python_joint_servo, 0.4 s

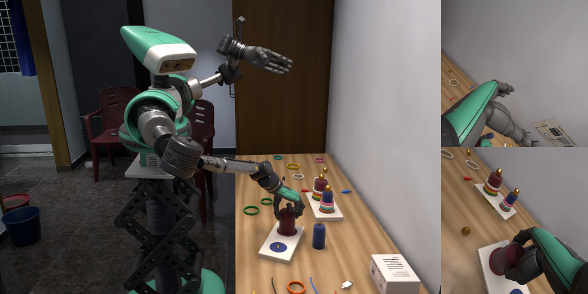R joints 84 68 -107 113 45 -39 51, 480 -234 87, 0 0 -100, 96 28 0, 48, tips 15 17 124, 24 80 125, 6 79 125, -10 40 64, -21 39 57. L joints 108 30 -63 118 -128 85 -21, 459 -63 611, 50 -84 -20, -80 -54 26, 96, tips 15 12 123, 21 -106 124, 4 -106 125, -13 -107 122, -28 -104 102. Torso joints 303. Base. Camera 310 -1353 742, -5 94 -33, 100 4 -4
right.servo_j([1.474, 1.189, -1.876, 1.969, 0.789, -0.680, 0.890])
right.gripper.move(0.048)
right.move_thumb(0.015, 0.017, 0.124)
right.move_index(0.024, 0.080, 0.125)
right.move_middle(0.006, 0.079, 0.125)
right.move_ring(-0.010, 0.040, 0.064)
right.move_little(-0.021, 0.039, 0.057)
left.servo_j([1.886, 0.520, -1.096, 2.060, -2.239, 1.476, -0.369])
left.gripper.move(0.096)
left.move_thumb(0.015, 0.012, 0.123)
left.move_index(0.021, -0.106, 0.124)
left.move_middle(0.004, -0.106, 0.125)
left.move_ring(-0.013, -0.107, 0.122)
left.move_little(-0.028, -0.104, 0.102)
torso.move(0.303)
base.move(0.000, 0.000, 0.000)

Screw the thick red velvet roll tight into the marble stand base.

right.servo_j([1.431, 1.139, -1.851, 2.003, 0.598, -0.883, 1.284])
right.gripper.move(0.033)
right.move_thumb(0.017, 0.043, 0.118)
right.move_index(0.022, 0.066, 0.123)
right.move_middle(0.006, 0.065, 0.122)
right.move_ring(-0.010, 0.040, 0.059)
right.move_little(-0.021, 0.039, 0.055)
left.servo_j([1.886, 0.518, -1.097, 2.055, -2.239, 1.474, -0.372])
